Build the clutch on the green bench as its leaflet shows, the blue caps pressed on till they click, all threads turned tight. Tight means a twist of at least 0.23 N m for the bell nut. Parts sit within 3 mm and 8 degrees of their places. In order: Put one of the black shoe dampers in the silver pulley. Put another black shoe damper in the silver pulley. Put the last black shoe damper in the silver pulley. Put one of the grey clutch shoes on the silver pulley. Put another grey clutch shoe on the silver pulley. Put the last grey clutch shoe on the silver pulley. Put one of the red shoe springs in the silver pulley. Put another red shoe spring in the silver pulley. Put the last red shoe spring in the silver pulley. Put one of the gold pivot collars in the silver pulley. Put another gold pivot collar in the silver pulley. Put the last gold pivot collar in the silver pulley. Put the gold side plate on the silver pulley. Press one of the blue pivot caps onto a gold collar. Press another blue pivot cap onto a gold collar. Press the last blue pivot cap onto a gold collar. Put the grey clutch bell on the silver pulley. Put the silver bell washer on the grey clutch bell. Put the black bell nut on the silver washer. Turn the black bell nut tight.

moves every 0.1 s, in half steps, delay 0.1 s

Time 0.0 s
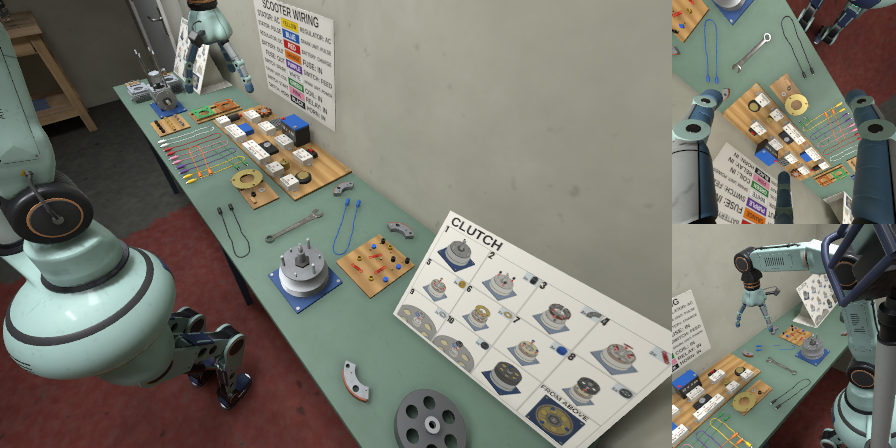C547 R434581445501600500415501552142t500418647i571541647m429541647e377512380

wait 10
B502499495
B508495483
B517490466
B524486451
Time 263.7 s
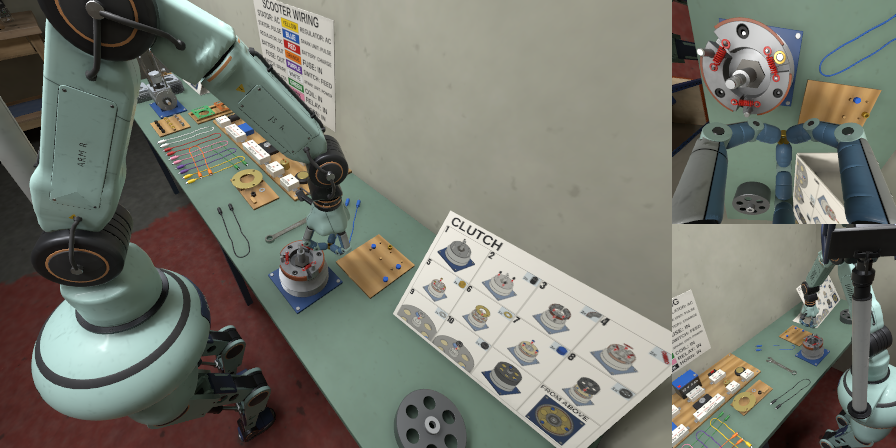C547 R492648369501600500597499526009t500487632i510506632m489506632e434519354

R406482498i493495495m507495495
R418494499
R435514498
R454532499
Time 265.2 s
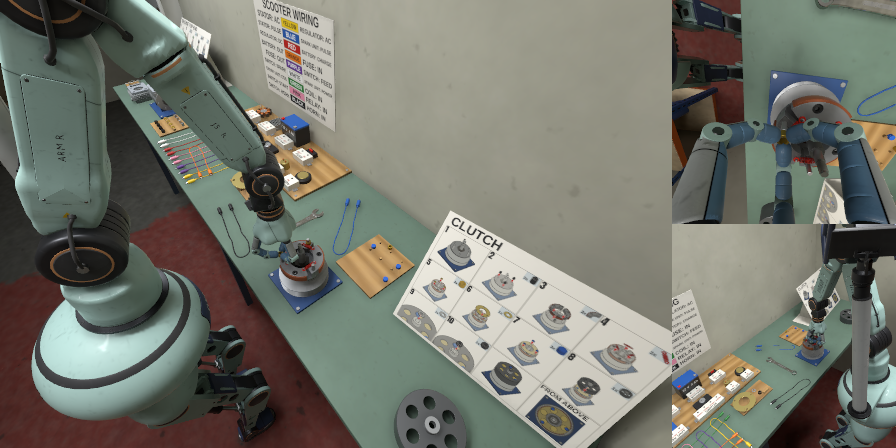C547 R467656368501600499597500526009t500487632i510505632m489506632e428517355

R502506501
R502508501
R500510500
R500510500
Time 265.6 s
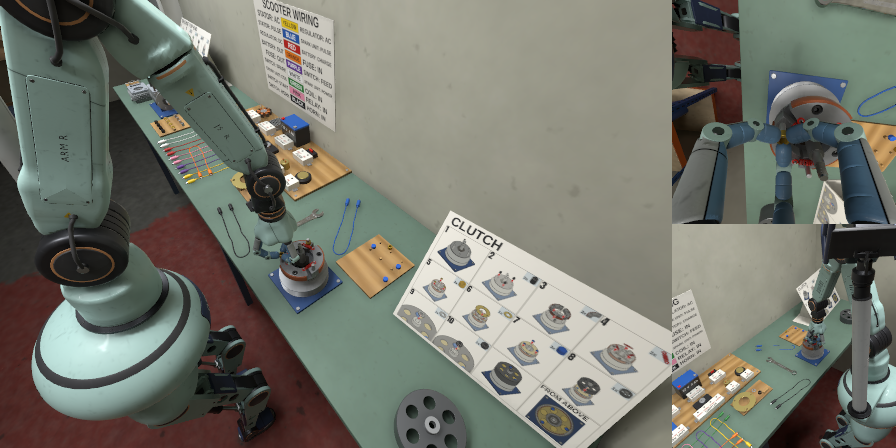C547 R468658369500600499597500526009t500487632i511505632m489506632e430517356

R500510500
R500510500
hold
R500502500
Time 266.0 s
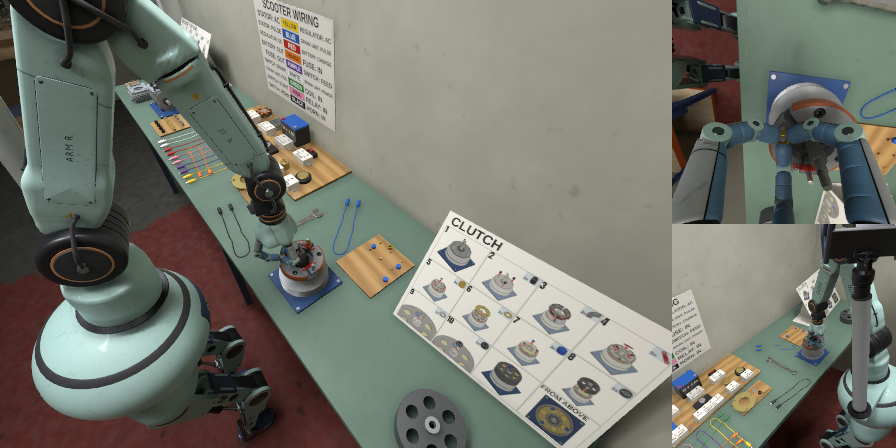C547 R468660369500600500597500526009t500487632i511505632m489506632e431518356

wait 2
Rt500503498i497498498m504497497
Rt500501500i499500500m501500500
Rt500498500i502501500m498501500
Rt500496500i503502500m496502500
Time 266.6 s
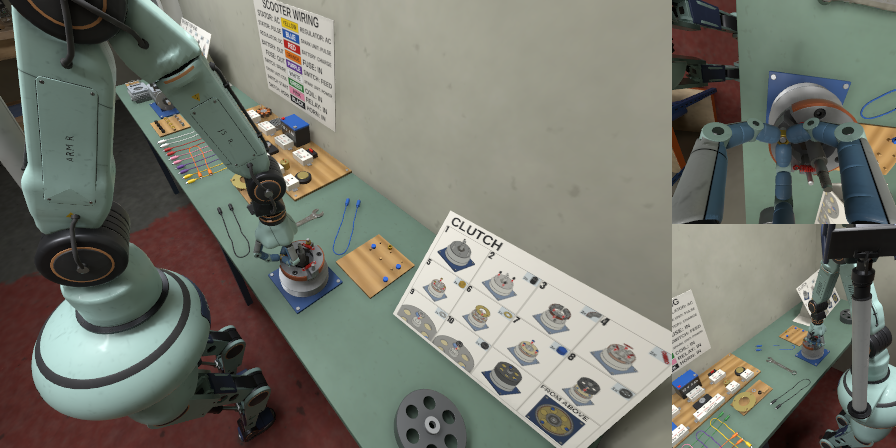C547 R468660369501600500597500526010t500487632i511506632m489506632e432518356

Rt500496499i503502499
Rt500497500
Ri502501500m498501500
Rt500499501i502501501
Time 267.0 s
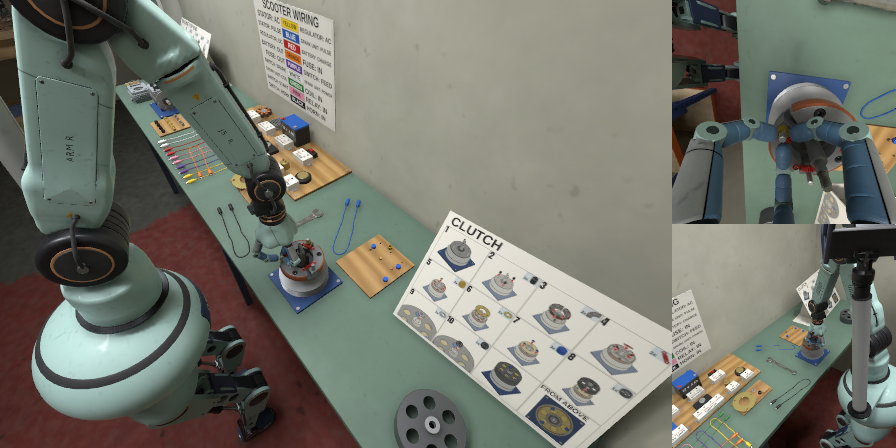C547 R468660369501600500597500526018t500482632i515508632m485508632e432518356

Rm499501501
Ri501501501
R500496500
R500488500
R502472499
R504454501502498499500
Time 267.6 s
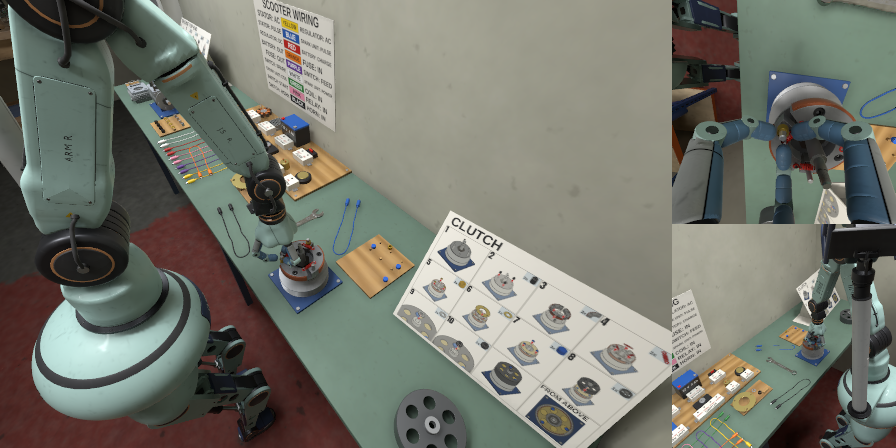C547 R468658369500600499597500526020t500482633i516509633m484509633e429517355

R511442503
R524436510500496500500
R541450517498494501500
R559474522
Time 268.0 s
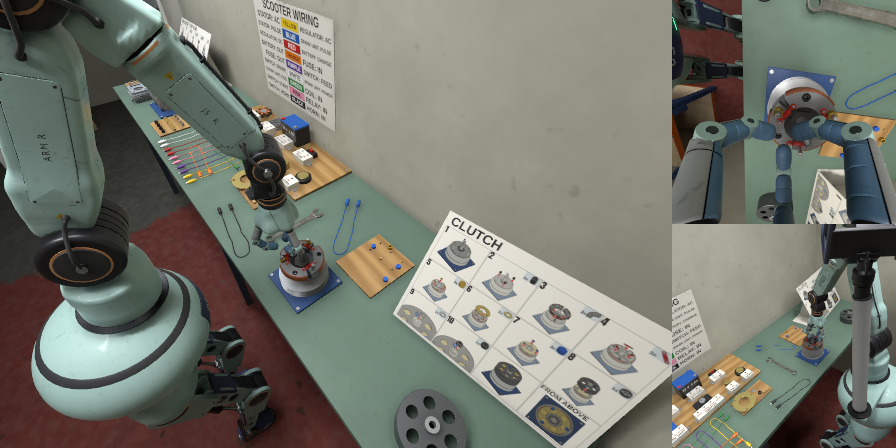C547 R472645370501600500596499528020t500482633i516509633m484509633e421514352

R573500529501496502500
R585522533
R589538532500496500500
R589544534
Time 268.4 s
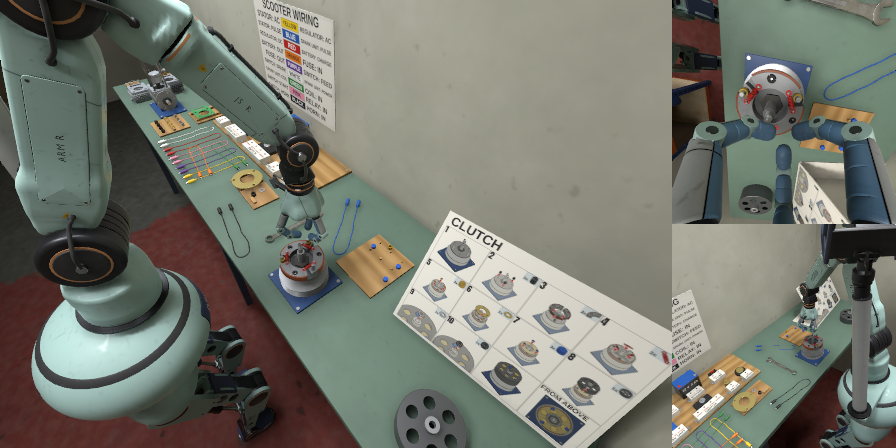C547 R488646376500600500595501531020t500482633i516509633m484509633e436521357

R589546534501496498500
R589546534501494498500
R589546534
R592546536501496498500
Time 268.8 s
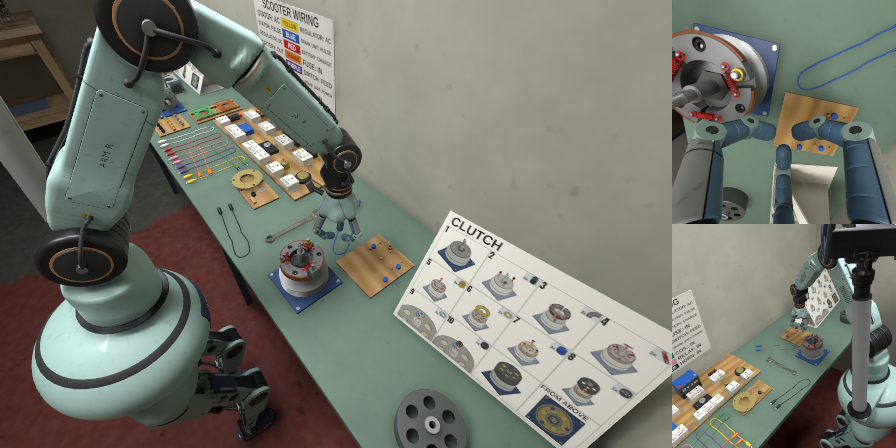C547 R508656384499600500594501534020t500482633i516509633m484509633e453533364

R589546534
R589546534502496499500
R589546534
R584544532501496498500
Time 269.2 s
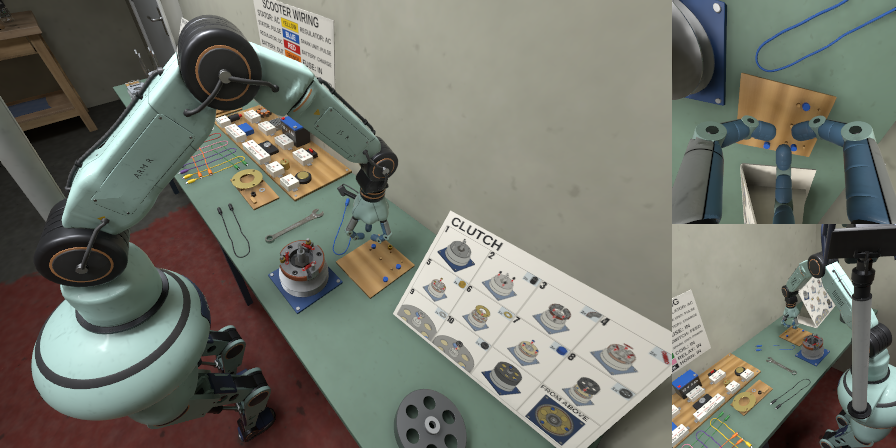C547 R528666391499600500593501537020t500482633i516509633m484509633e467550369

R568544526
R547548518501498498500
R526542511501498498500
R509530504
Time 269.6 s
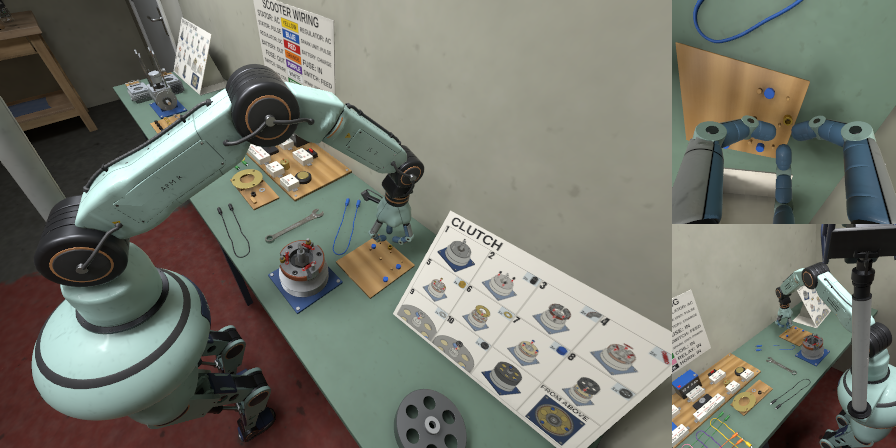C547 R541676396499600500592501539020t500482633i516509633m484509633e474565371

R502518501
hold
hold
hold
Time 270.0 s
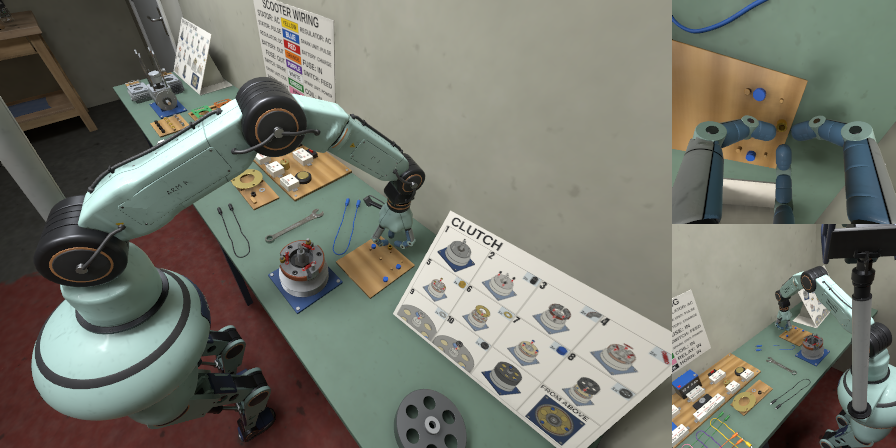C547 R541679396500600501592500539020t500482633i516509633m484509633e475566372

hold
hold
R499506498
R499514496498500501500
R499522496
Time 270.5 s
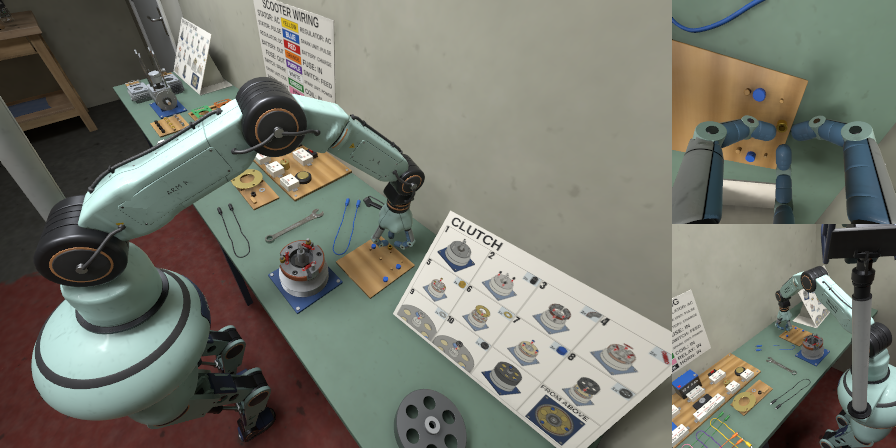C547 R541681396500600500592500539020t500482633i516509633m484509633e475567372

R499524498
R500522500
R500516500499500498500
R500508500
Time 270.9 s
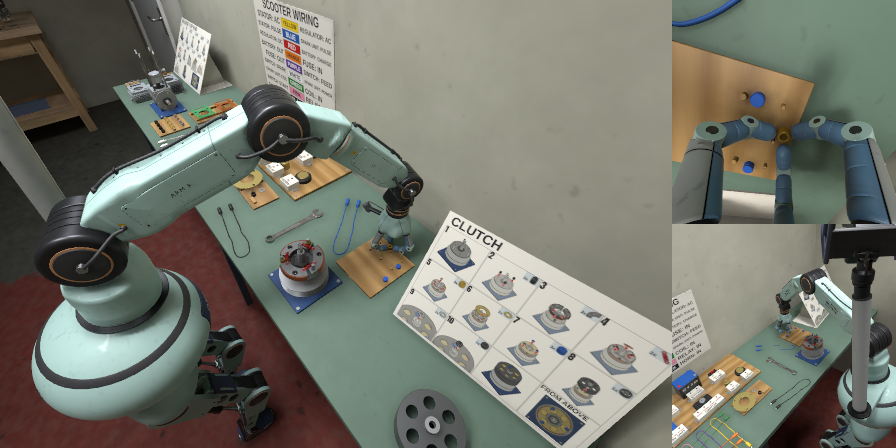C547 R541685396500600500592500539020t500482633i516509633m484509633e476569372

hold
hold
Rt500505500i496498500m505498500
hold
Rt500505500i496498500m505497500
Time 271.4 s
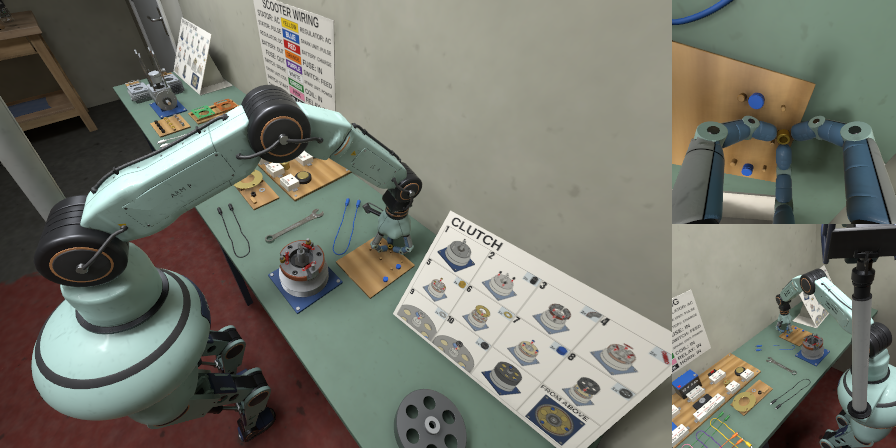C547 R541685396500600500592500539014t500485633i513508633m487508633e476570372

Rt500504500i496497500m505497500
Rt500499500i496497500m501499500
Rt500501498i497498497m503498497
Rt500504496i494497494m507496494
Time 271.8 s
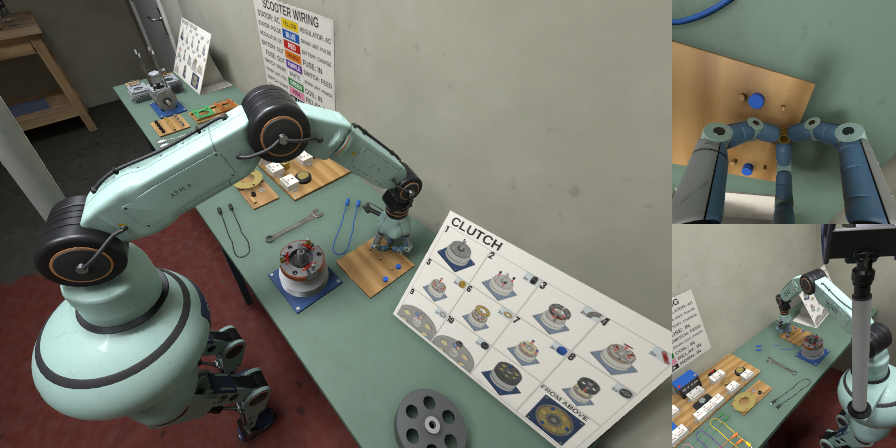C547 R541685396500600500592500539011t500486633i511506633m489506634e476569372

Ri495497495
Ri496498497m506497496
Rt500504498m505497497
R500496500
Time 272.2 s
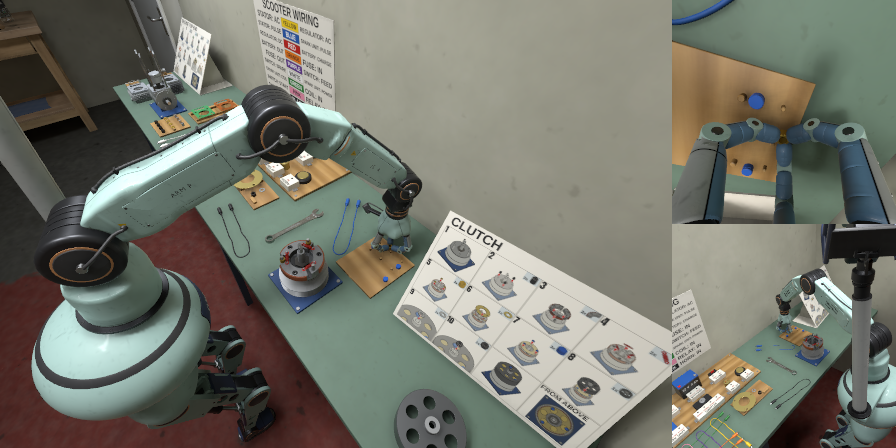C547 R541685396500600500592500539009t500487632i510506631m490506632e476570372

R500488500
R495480497500496500500
R487474491500488500500
R474470483500478500500
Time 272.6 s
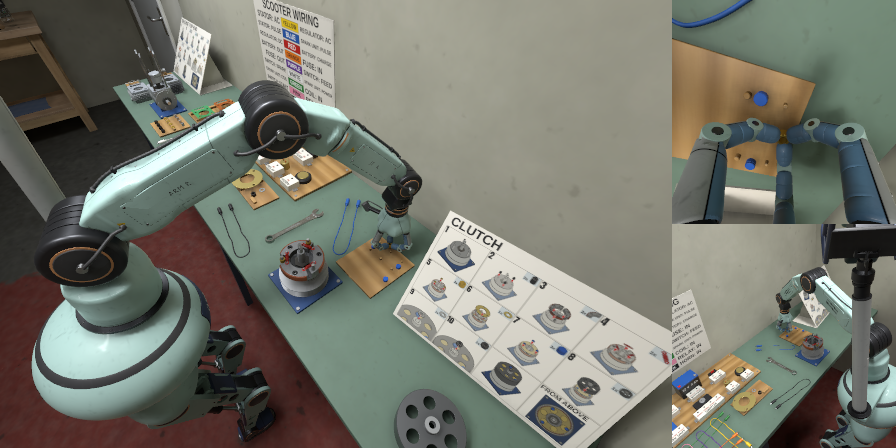C547 R540681395500600500590500543009t500487632i510506631m490506632e475566372

R459466473501470502500
R443460462501464502500
R428452454500456500500i496497497m505495496
R416444449500448500500t500505497i495496496
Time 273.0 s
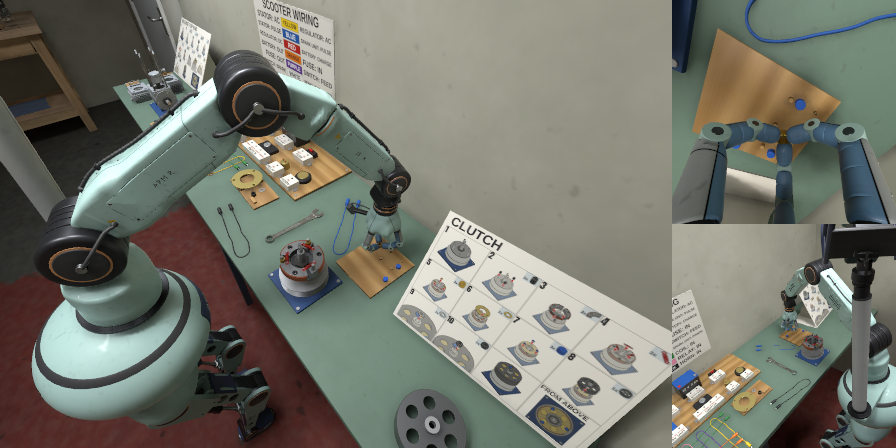C547 R528673387501600500575499566009t500487632i510506631m490506632e467550367

R408438442499442502500t500506497i494495496m506494495
R407438440499442502500m507495495
R405436440499440502500
R408438443499442502500t500506496
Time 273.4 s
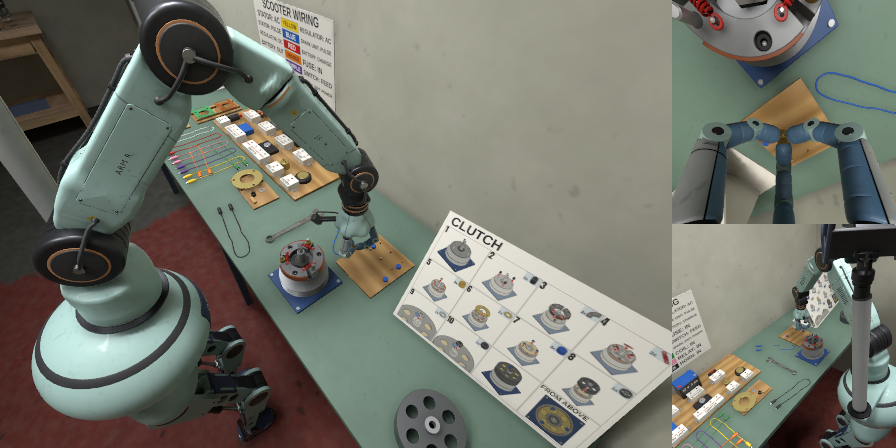C547 R507659374501600500539500592009t500487632i510506632m490506632e451531359

R418444447499446502500
R431458456499452502500
R443474462499458502500
R459498473499462502500
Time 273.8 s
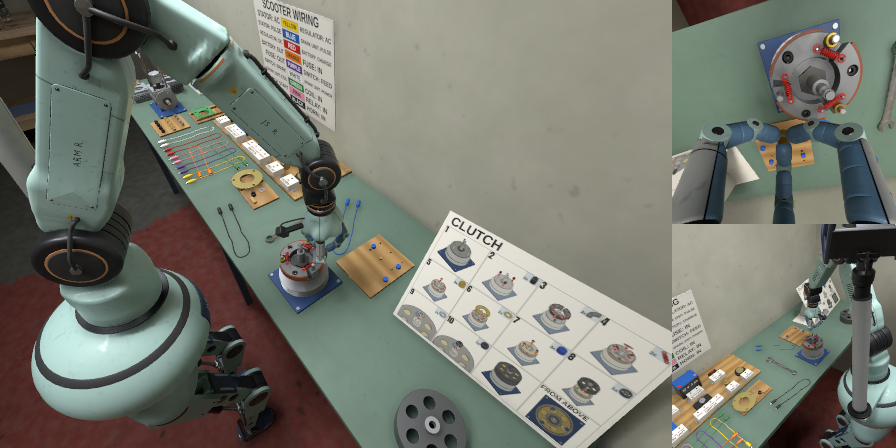C547 R491649364500600500503500600009t500487632i510506632m490506632e436520353

R475522485501464502500t500505497i495496497m505495496
R487532491500472500500t500506497i494495496m506495495
R495528497498484501500t500505497i495496496m505495496
R498516501i496496497
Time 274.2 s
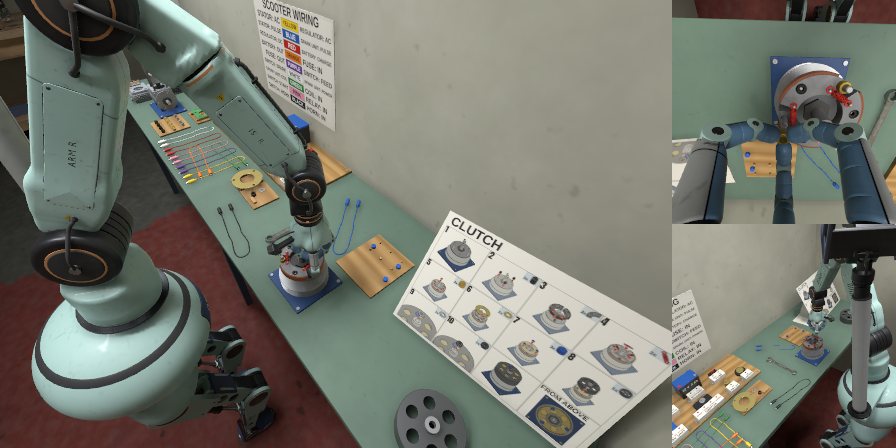C547 R487655362500600500482500598009t500487632i510506632m490506632e438521353

R500506500t500504497i497497497m504496497
hold
hold
hold
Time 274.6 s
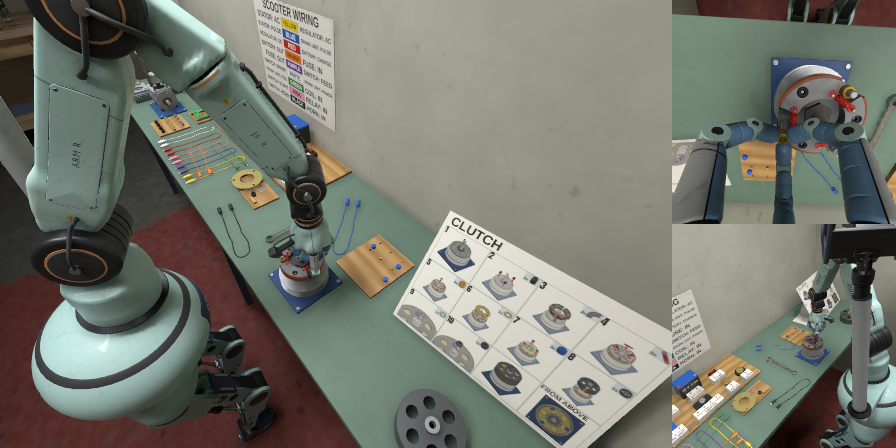C547 R487656362500600500482500598009t500487632i511506632m490505632e439521353

hold
R500502500
R498504501
R498506499
R498508499
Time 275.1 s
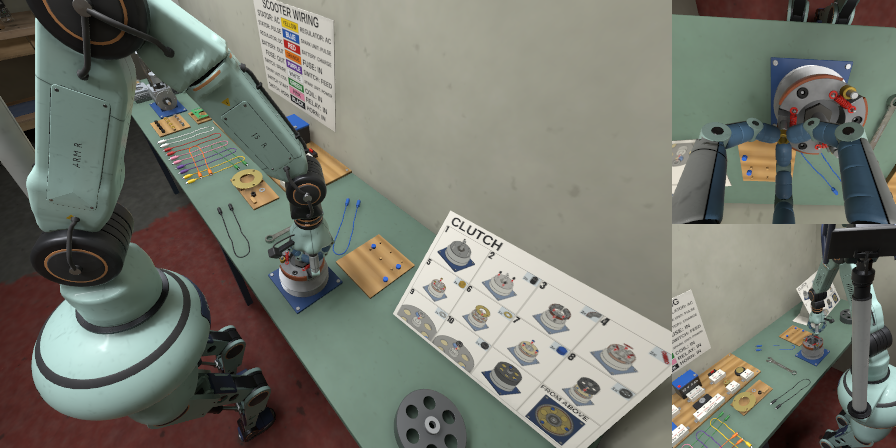C547 R487656362500600500482500598009t500487632i511506632m490505632e439522353

R500510500
R501510502
R502510499
R500510500
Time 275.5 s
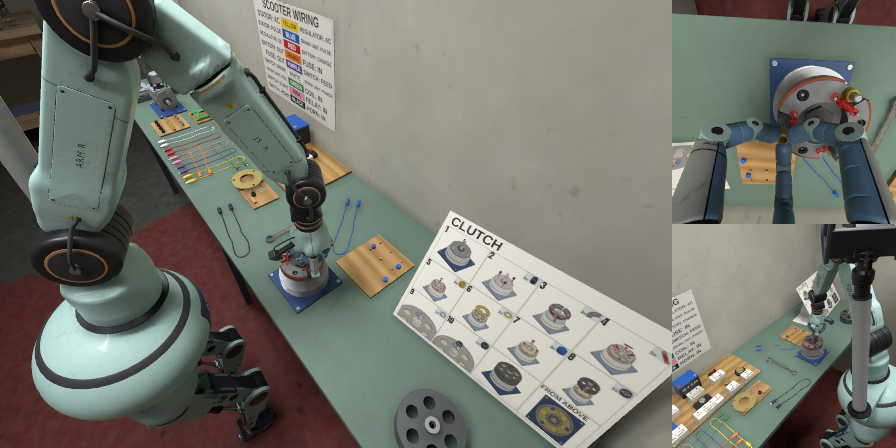C547 R487659362500600500482500598009t500487632i511506631m490506632e441523354

R500508500
Rt500505497i496496497m505495496
hold
hold
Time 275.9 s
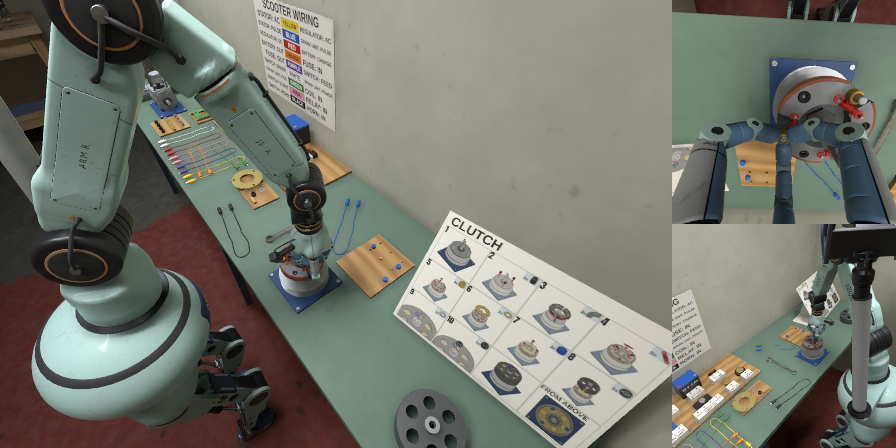C547 R487660362500600500482500598009t500487632i511505631m490505632e442523354

Rt500503499i498498499m502498499
Rt500500499i499500500m501500500
Rt500498500i502501500m498501500
Rt500496500i504502500m496502500
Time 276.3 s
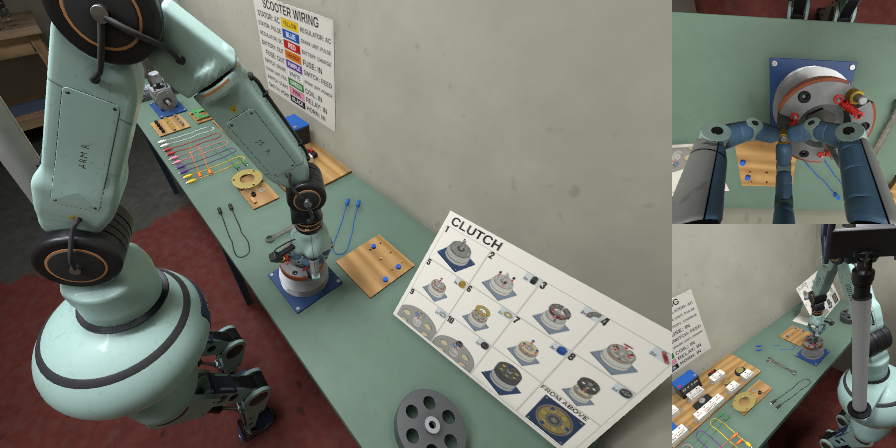C547 R487660362500600500482500598011t500485632i512506632m489506633e442523354

hold
hold
Ri501501500m498502500
Ri501501500
hold
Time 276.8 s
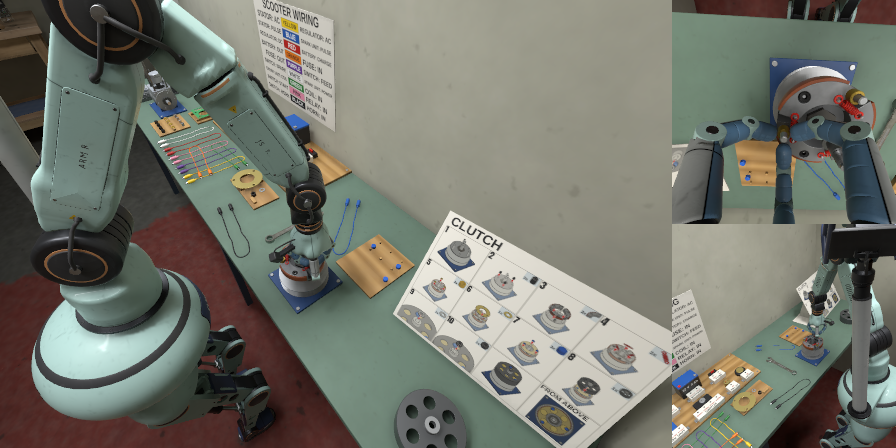C547 R487660362500600500482500598019t500482632i515508632m485509632e442523354

Rt500499501i501501501
R500496500m499500500
R500488500
R500478500
R500466500
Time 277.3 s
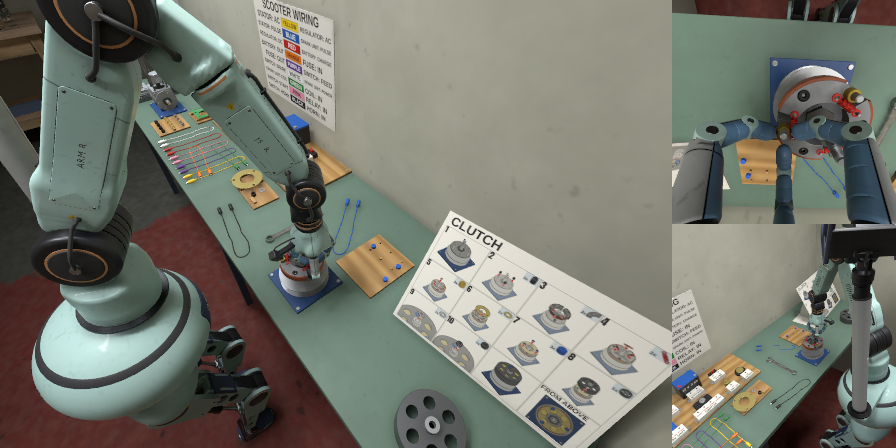C547 R487657362500600500482500598021t500481633i516509633m484509632e440522354

R499454502
R493446506502500499500
R487450518
R479462533
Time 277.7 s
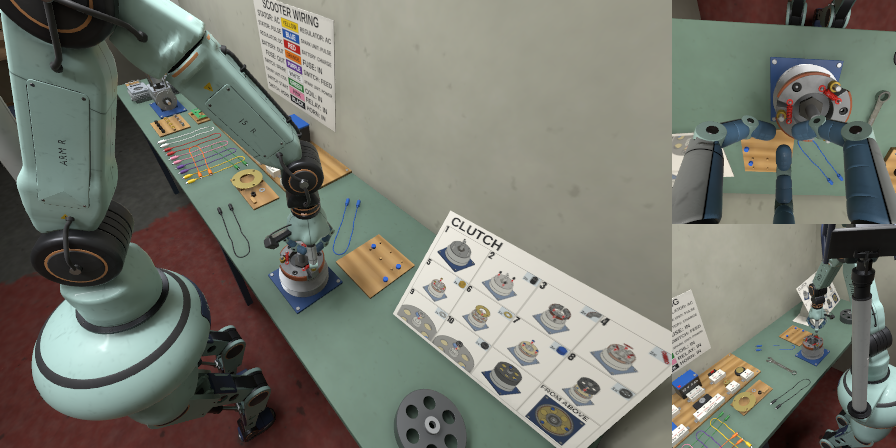C547 R486646364500600500482500598021t500481633i516509633m484509632e430517352

R474472541
R476480538
R479488529
R489498518
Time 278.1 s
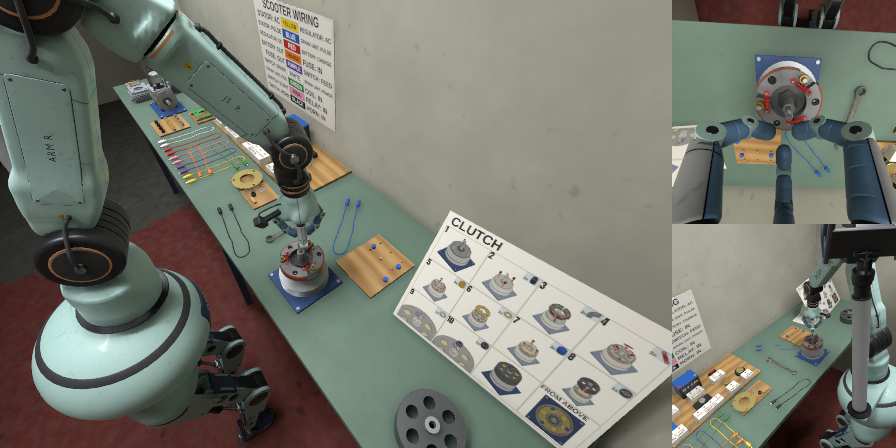C547 R480642372500600500482500598021t500481633i516509633m484509632e424515352

R495502512
R499496504
R500492500
hold
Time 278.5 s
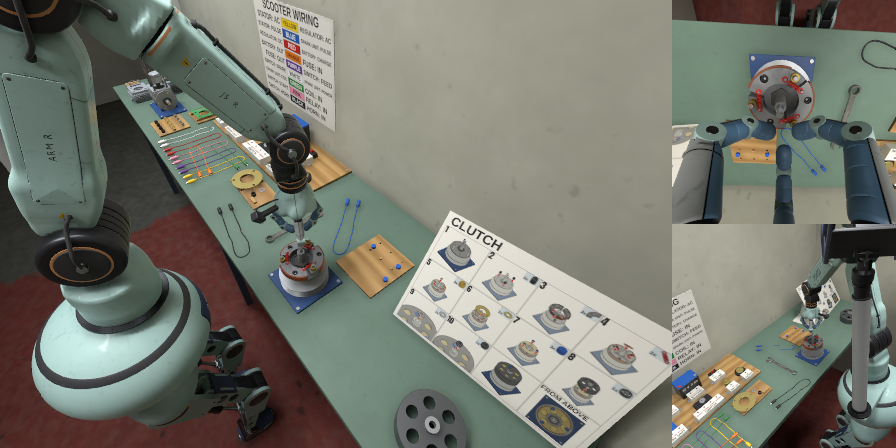C547 R480641373500600500482500598021t500481633i516509633m484509632e424515353

hold
hold
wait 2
R500492500t500488501i510506500m490506500
R498484501500498500500t500484505i520512512m480512512
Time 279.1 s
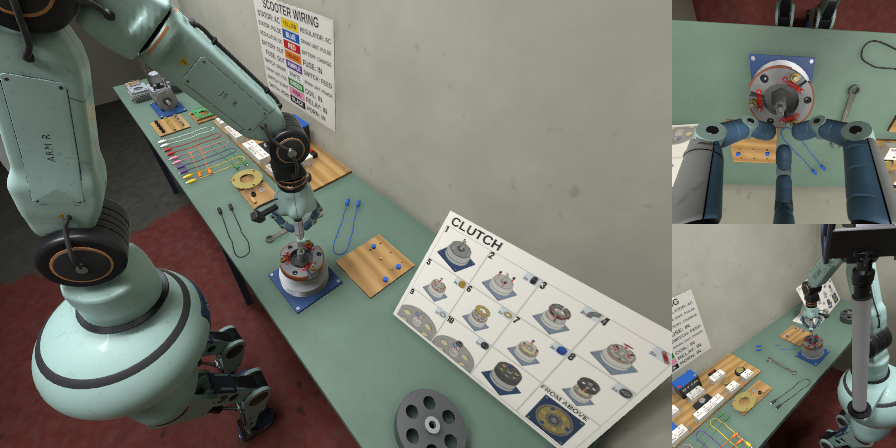C547 R480641373500600500482500598021t500481633i516509633m484509632e423515352

R496486507500496500500t500472513i526515513m474515513
R492492515500494500500t500468511i534520511m467519511
R484502530500492500500t500467507i527516504m474515504
R474512545500488500500t500478502i519511501m481511501
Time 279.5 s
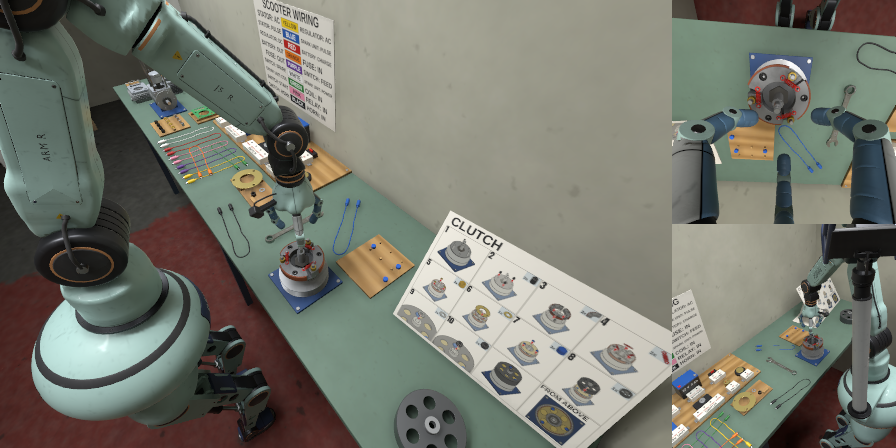C547 R478638375500600500479500598091t500448646i547527647m453527646e421514352

R466520560500484500500
R459526573500482500500t500495500
R453528581501480502500
R451528583502480501500t500498500
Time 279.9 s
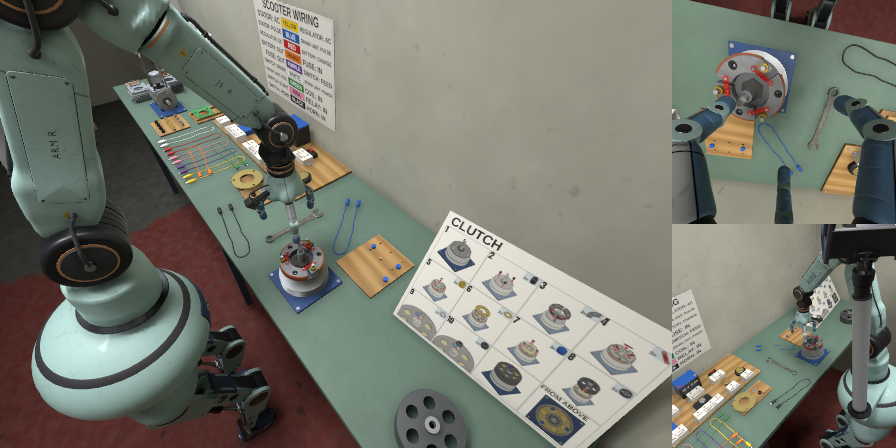C547 R470643390500600500467501594123t500431647i560535647m440535646e422516358

R449530588502478499500
R449530588502478499500
R449530588502478501500
R450530586501478502500
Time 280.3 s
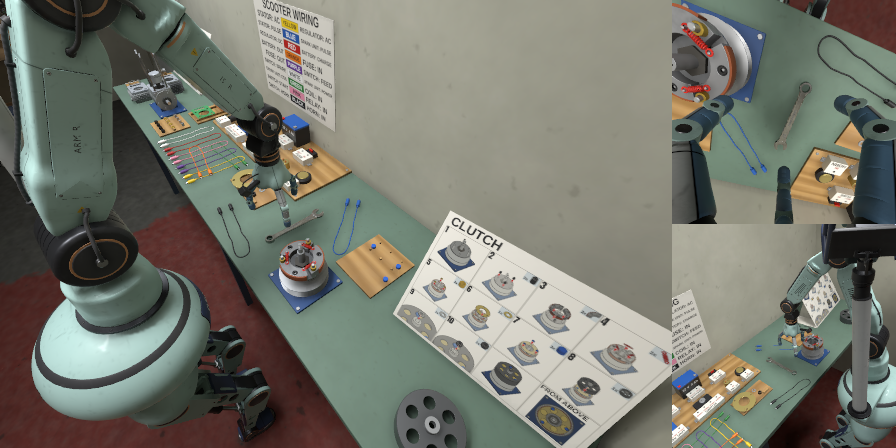C547 R459649409501600500452501588124t500430647i560535647m440535646e424519369

R450530586501478502500
R451530587502478501500
R451530587502478499500
R451530587502478499500
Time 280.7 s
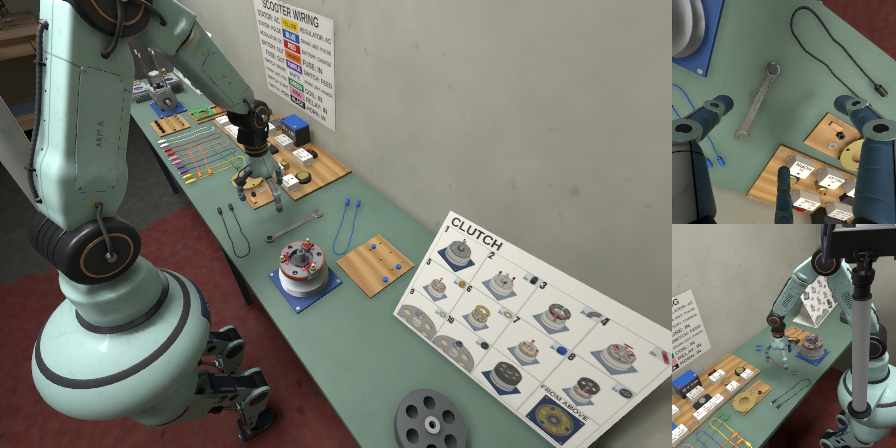C547 R449656428500600499438501578124t500430647i560535647m440535646e424525382

R449530588502478501500
R450528586502480501500
R451530587502478501500
R452530585501478502500
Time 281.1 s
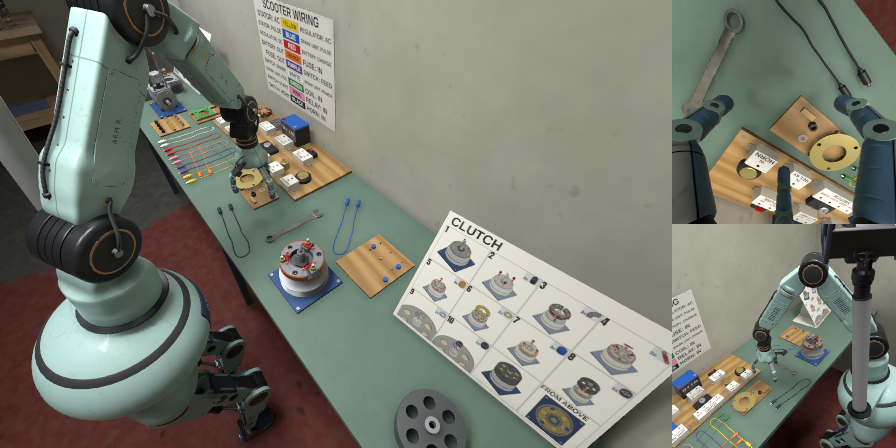C547 R438662447500600500426500567124t500430647i560535647m440535646e421534396

R451530587500478500500
R450528586502478499500
R453528581502480501500
R459526573502482501500
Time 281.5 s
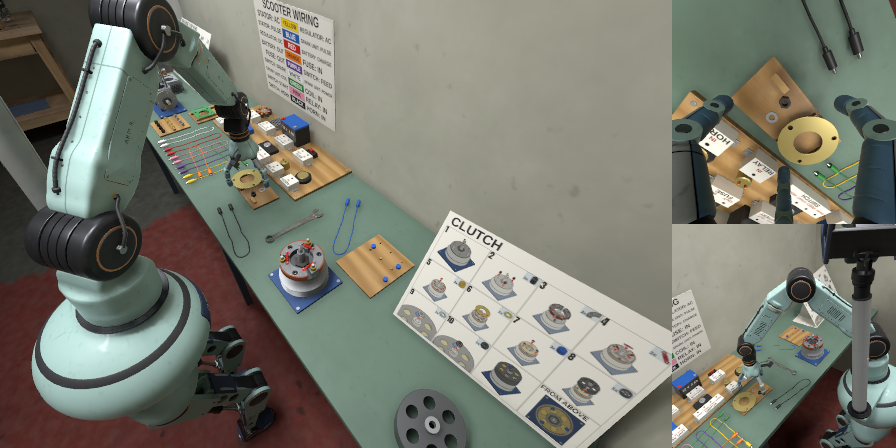C547 R427669466500600499415501553124t500430647i560535647m440535646e416545409

R467522558502486501500
R475518543502488499500
R488516522502492499500
R496516507
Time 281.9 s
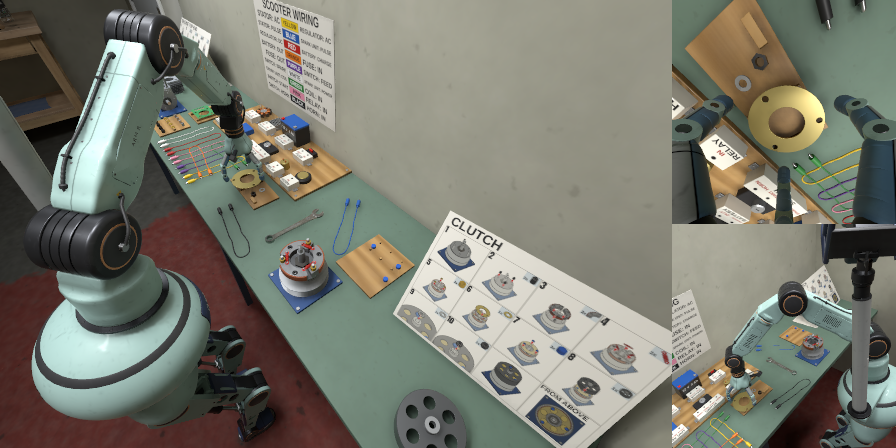C547 R420674478500600499410501544124t500430647i560535647m440535646e413552415

R501512502
hold
hold
hold
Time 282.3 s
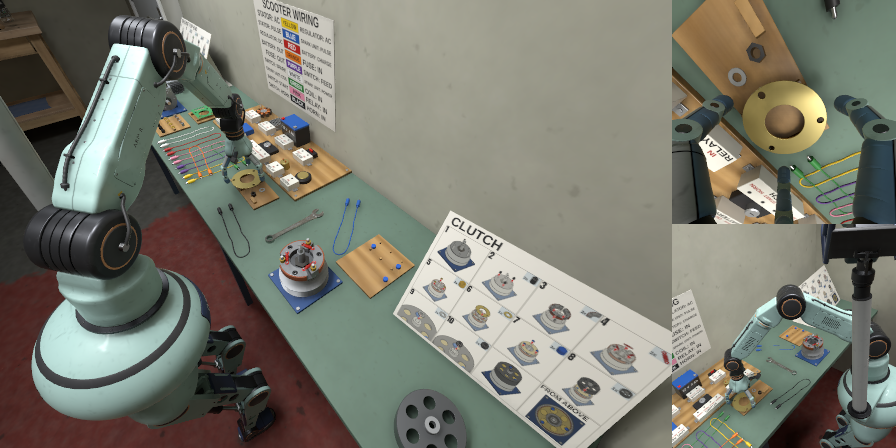C547 R420676478500600500410500544124t500430647i560535647m440535646e413553415

hold
R498506501
R498514501500498500500
R499520502
R499524502
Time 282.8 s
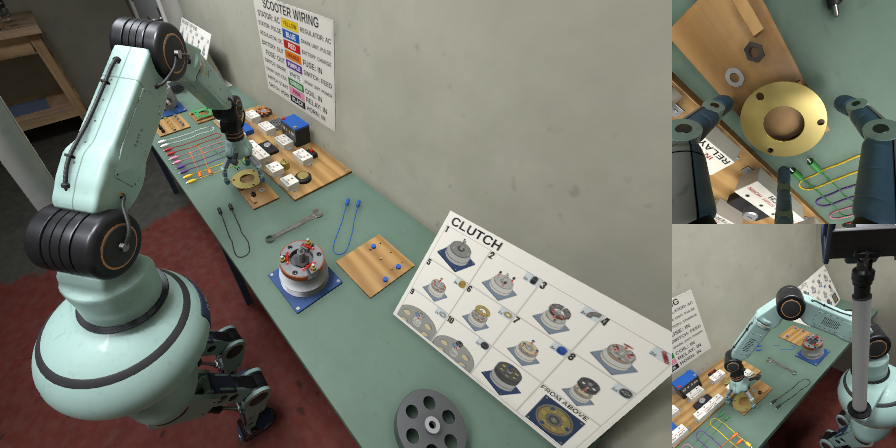C547 R420678478500600500410500543124t500430647i560535647m440535646e413555416

R500522500
R500516500
hold
hold
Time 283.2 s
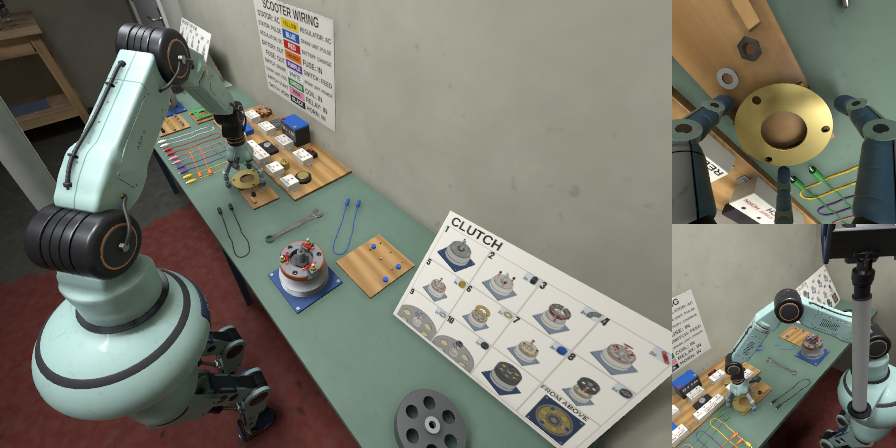C547 R420682479500600500410500543124t500430647i560535647m440535646e413557418

hold
R500502500t500506500i496498500m505497500
hold
Ri496498500
Ri496498500m505497500
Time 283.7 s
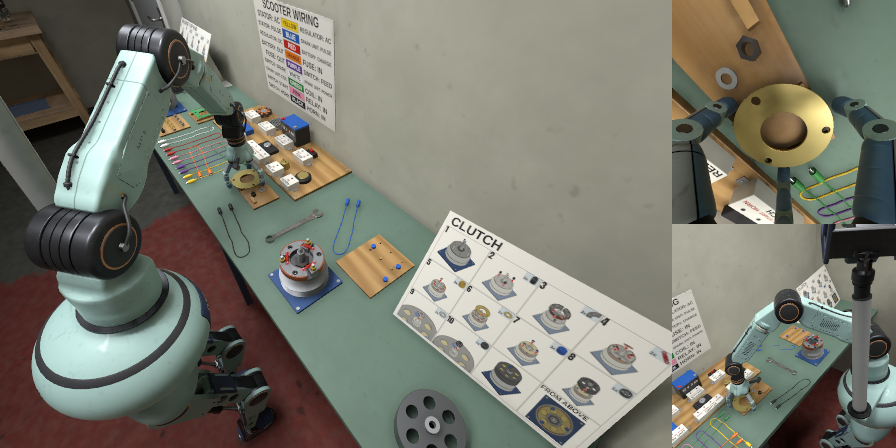C547 R420682479500600500410500543111t500436647i555532647m446531646e413557418

Rt500501500i496498500m505497500
Rt500497500i496498500m505497500
Rt500496500i496498500m501500500
Rt500501500m504498500
Rt500506501i494496501m507496501
hold
